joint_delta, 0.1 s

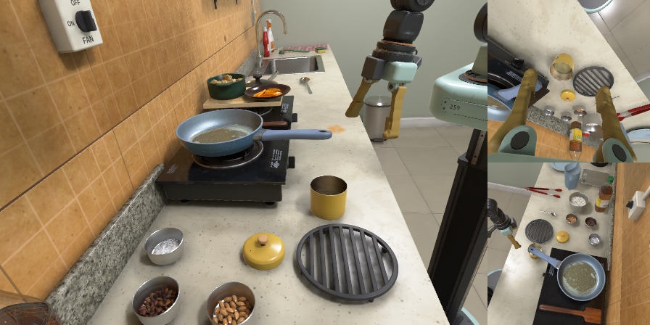R joints 26 10 135 -2 23 -8, 288 -112 1063, 19 -11 -98, 28 96 -5, 100. Torso joints 859. Camera 796 212 1310, -46 -74 -49, -82 57 -10

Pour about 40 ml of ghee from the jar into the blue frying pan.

R540613553516314492500
